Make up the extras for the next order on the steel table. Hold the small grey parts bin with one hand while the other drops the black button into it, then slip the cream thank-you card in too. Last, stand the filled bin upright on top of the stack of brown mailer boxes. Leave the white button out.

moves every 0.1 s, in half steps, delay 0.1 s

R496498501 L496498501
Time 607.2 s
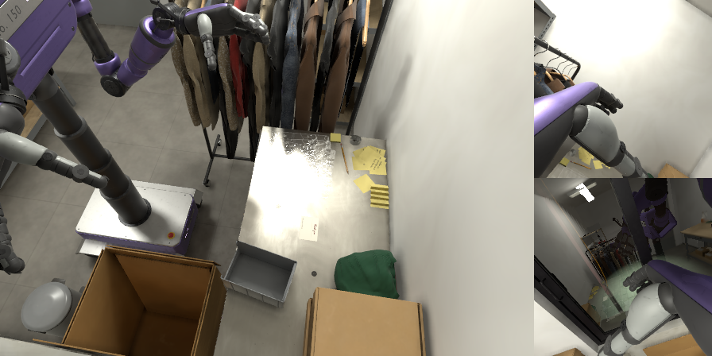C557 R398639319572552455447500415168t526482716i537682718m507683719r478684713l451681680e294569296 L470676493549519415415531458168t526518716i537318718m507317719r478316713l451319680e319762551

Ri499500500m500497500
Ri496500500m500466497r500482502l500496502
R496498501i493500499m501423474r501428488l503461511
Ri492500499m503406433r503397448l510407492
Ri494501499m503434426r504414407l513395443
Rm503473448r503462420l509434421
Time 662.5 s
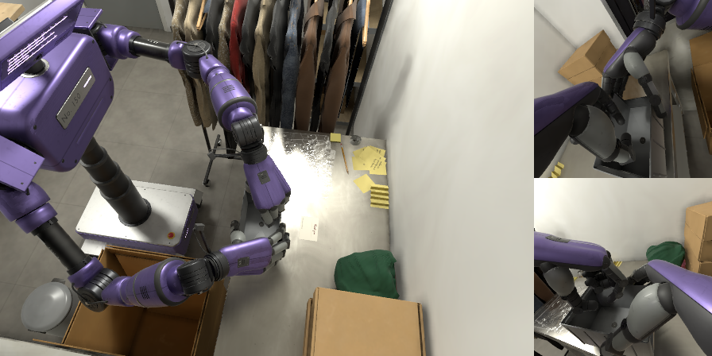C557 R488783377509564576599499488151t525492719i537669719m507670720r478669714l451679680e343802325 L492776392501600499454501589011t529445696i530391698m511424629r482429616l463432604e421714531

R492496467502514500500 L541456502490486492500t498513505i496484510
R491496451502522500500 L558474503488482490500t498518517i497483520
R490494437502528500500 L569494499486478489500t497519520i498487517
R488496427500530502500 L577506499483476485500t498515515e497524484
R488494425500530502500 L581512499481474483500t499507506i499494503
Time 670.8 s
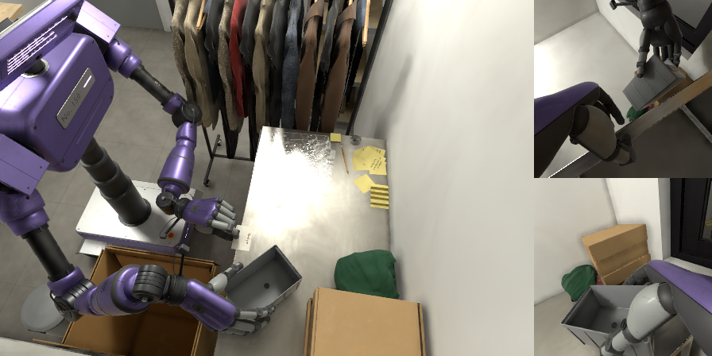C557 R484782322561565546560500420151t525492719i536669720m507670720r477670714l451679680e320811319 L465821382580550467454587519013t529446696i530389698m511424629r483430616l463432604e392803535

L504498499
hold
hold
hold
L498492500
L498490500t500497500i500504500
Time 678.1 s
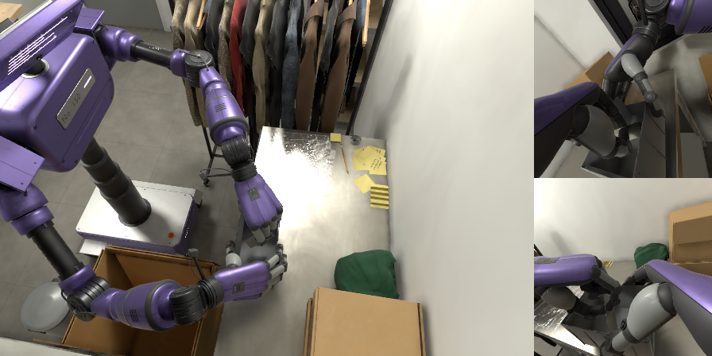C557 R485784358509564576599500489150t525493719i536669720m506669720r478669714l451679680e339798317 L488787370511597477457525587000t529430695i532407698m511421609r482425598l461427589e421727530

Lt500504500i500496500l501500500
Lt500507500i499493500m500501503r500501502l501501502
Lt500508500i498491500m500499507r500500506l500500505
Lm500504513r500501507l501502507
Lt500503501m500501507r501506508l502504510
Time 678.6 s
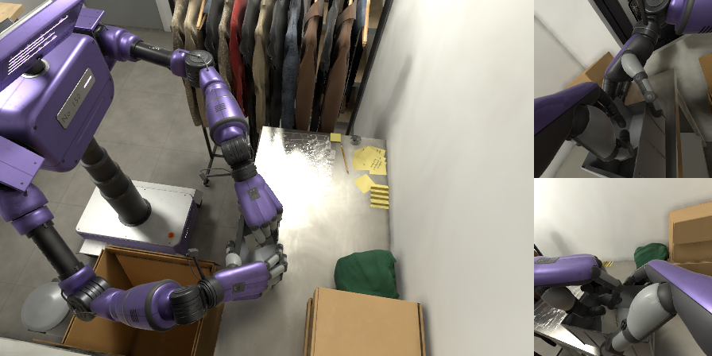C557 R485784358509564576599500489150t525493719i536669720m506669720r478669714l451679680e339798317 L488787370511597477457525587003t529439695i531397698m511421615r482425602l461427593e421727530

Li500499500m500500504r500505507l502503508
Lt501501501m500502506r500502508l501500503
Lm500503507r500499506l501500503
Rr500496501 Lm499502506r500500504
L494490501m499499503r500500502
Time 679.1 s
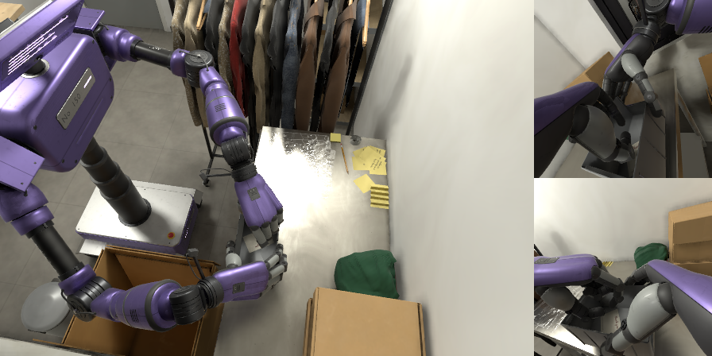C557 R485784358509564576599500489150t525493719i536669720m506669720r478669714l451679680e339798317 L488787370511597477457525587005t530441696i530395698m511426626r483430614l463431602e421727530

L494480501m500498502l500501502
L496464501m500498502e492490477
L496448503m500498502
Rm501492500r500497500 L497428505500498498500
L500426508500492498500t500507500i499493500
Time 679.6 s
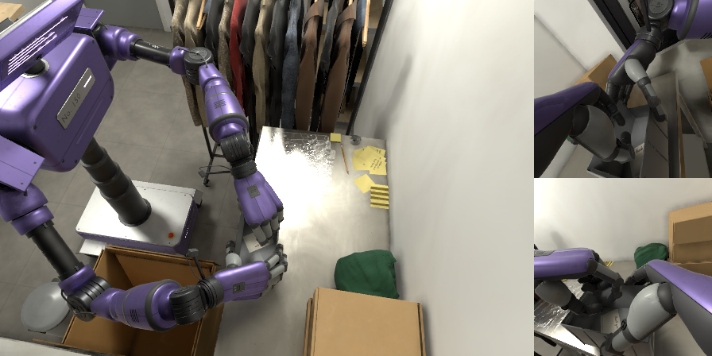C557 R485784358509564576599500489150t525493719i536669720m506669720r477669714l451679680e339798317 L488779370511597477457526586006t530441696i531394698m511424629r483430615l462432605e421721531

L505432513500486498500t499510500i498490500
L510450519502482498500i499492500
L515468526501476496500e497478494
R498496500 L518484529501470496500t500501500e497482493
L520492531501468494500e497484493
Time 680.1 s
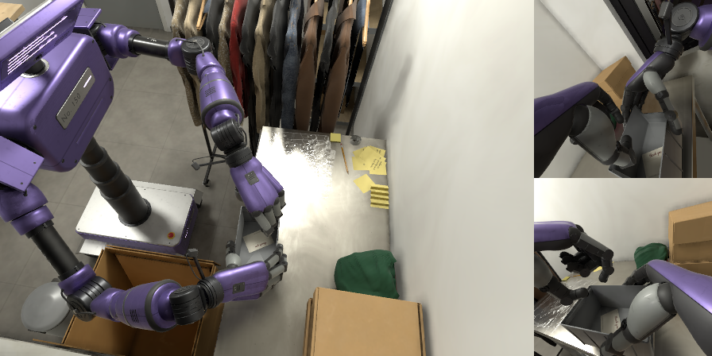C557 R485784358509564576599500489150t525493719i536669720m506669720r477669714l451679680e339798317 L492766375518596478443528577021t529451696i529385698m511423630r483430615l462432605e422710534

L520496531501468494500
L522496530501470494500
R496494499500502500500 L525498534503470493500
R498488498502506500500 L530498539505468493500
R497478494502510500500 L535496546504468491500
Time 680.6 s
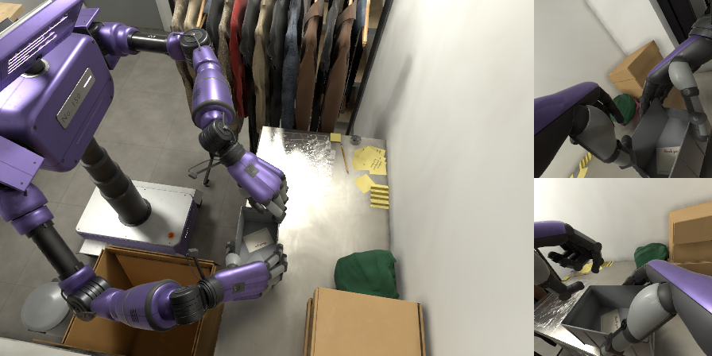C557 R485783357510564576599500487150t525493719i536669720m506669720r477669714l451679680e338798317 L501764384530594485423534554021t529451696i529385698m511423630r483430615l462432605e421706535

R494466491500514500500 L539496554504468491500
R494452489500520500500 L546496558504468489500e497534476
R493440485500528500500 L551496562504468489500
R492432481500532498500 L553500565504466489500
R492428481502532498500e515492505 L556496569504468487500
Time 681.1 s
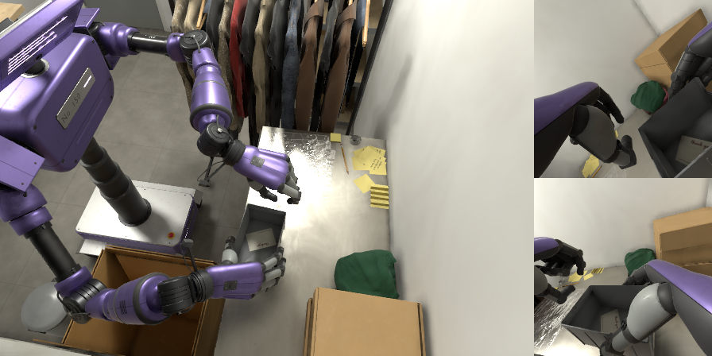C557 R486773354525565572594500467150t525493719i536669720m506669720r477669714l451679680e334798314 L514763399541591494414540531021t529451696i529385698m511423630r483430615l462432605e422708534

R493428485502532500500 L556494569504470487500
R495430487502530500500 L558494570504472487500e497544472
R497430486500530500500 L558498570504472487500
R499426482500530502500 L561500574504474487500
R498420480502530502500 L563496575501474484500
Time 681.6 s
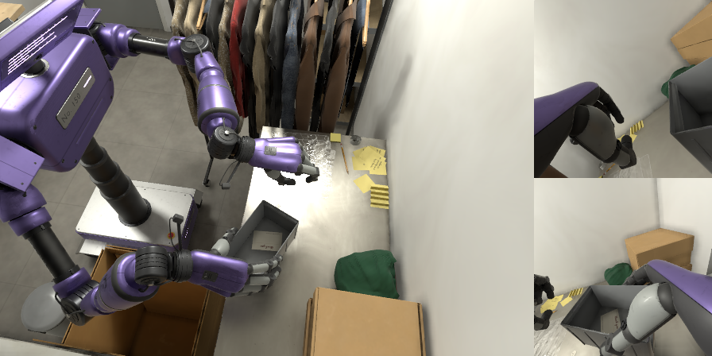C557 R486755348548564560578500437150t525493719i536669720m506669720r477669714l451679680e338795314 L531761418550586507414550508021t529451696i529385698m511423630r483430615l462432605e422713533

R500418478500530500500 L564494579501476484500
R501416475500530500500 L564496577501478484500e496546478
R505412471500530500500 L566496579501478485500e493548475
R505412471500530500500 L564498577499478486500e490538469
R505414471498528500500 L564494577499478484500
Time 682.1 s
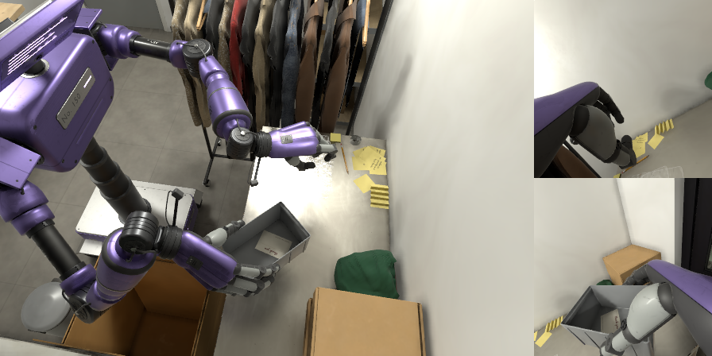C557 R488731339566564540551501414150t525493719i536669720m506669720r477669714l451679680e351782315 L552759441558579518421561488021t529451696i529385698m511423630r483430615l462432605e422718533

R505416471498528500500 L561494576499478484500
R508416470500530500500 L559496572499476484500
R514422469500530500500 L551496565499478486500
R524436467500526500500 L539496554500480488500
R534450463500524498500 L529494545500484488500
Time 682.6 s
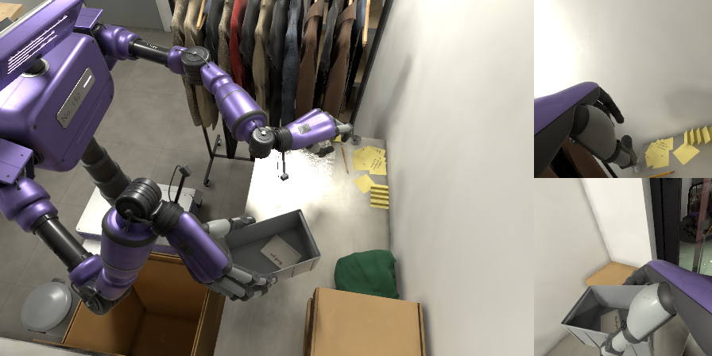C557 R492713330573565521527501404150t525493719i536669720m506669720r477669714l451679680e367764319 L568758458561574528431567473021t529451696i529385698m511423630r483430615l462432605e418722523

R552466455498522498500e537456523 L515498534500488490500
R567478448497520496500e535460524 L505500527502492491500
R579488446499520496500e537464532 L495500517
R582494441499520494500 L488500511501498496500
R584494441499520494500
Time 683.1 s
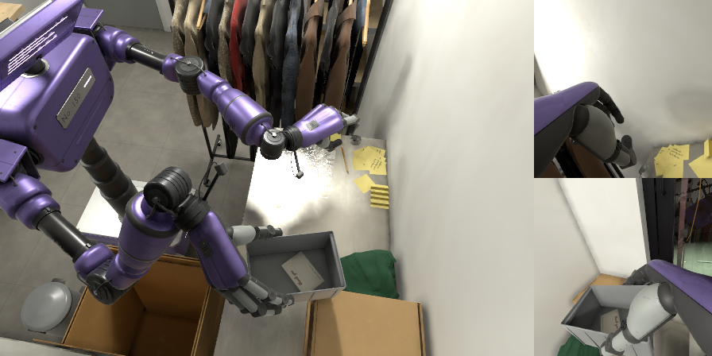C557 R512707313575566506506502400150t525493719i536669720m506669720r477669714l451679680e376750325 L573757464563571533437571467021t529451696i529385698m511423630r483430615l462432605e416724517

R585496443497520494500
R585496443497522493500
R583498443497522493500e541444555
R578498448497520493500e537438556
R570496452496520491500e536432560
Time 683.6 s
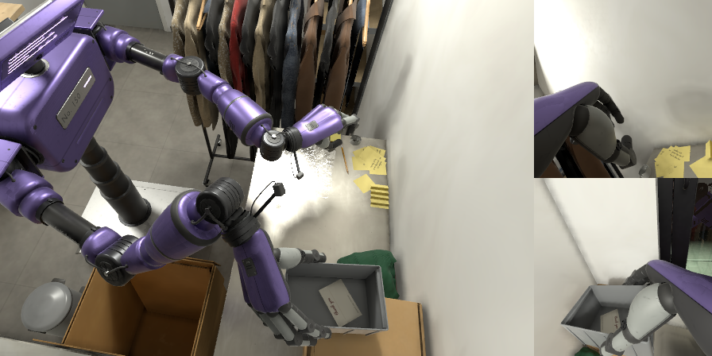C557 R533707298574567495491502400150t526493719i536669720m506669720r477669714l451679680e386733337 L573757464563570533438571467021t529451696i529385698m511423630r483430615l462432605e416724517

R560500460494518491500
R551504468495514493500
R540512474495512493500
R529520482497510493500
R521526492t500525504i500478503r501496501
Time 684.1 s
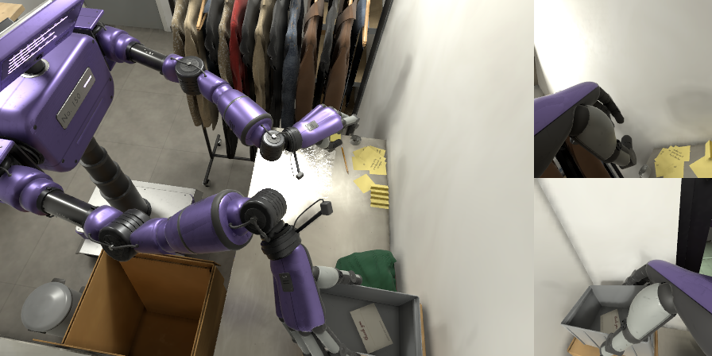C557 R550710287573566486480502402150t526493719i536669720m506669720r477669714l451679680e392717348 L573757464563571533438571467021t529451696i529385698m511423630r483430615l462432605e415724516

R512526498497504494500
R504522501
R498516502r500497500
R494508503
hold
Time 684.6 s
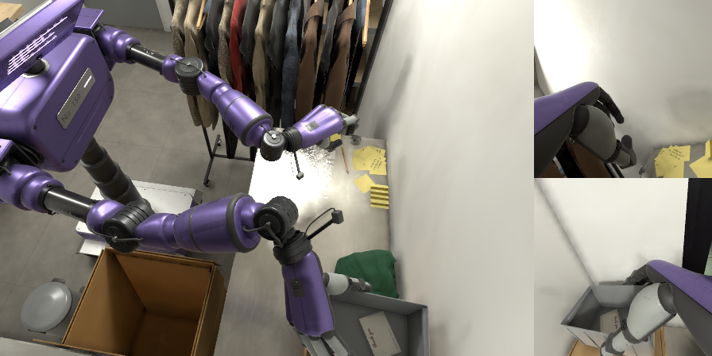C557 R554716286574565484478501402150t525492719i537669720m507669720r478670714l451679680e393717351 L573757464563571533438571467021t529451696i529385698m511423630r483430615l462432605e415724516

hold
R490496502
hold
R490498502
R490502502
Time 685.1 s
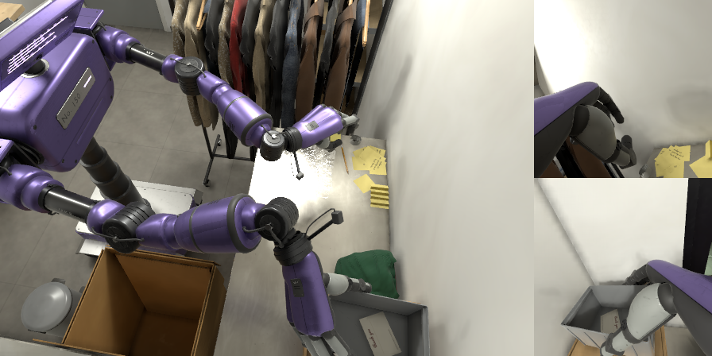C557 R554716286574565484478501402150t525492719i537669720m507669720r478670714l451679680e393718351 L573757464563571533438571467021t529451696i529385698m511423630r483430615l462432605e415724516

R490506502
R492508502
R492508502
R490510502
R490496502500500498500 L487496507500502500500
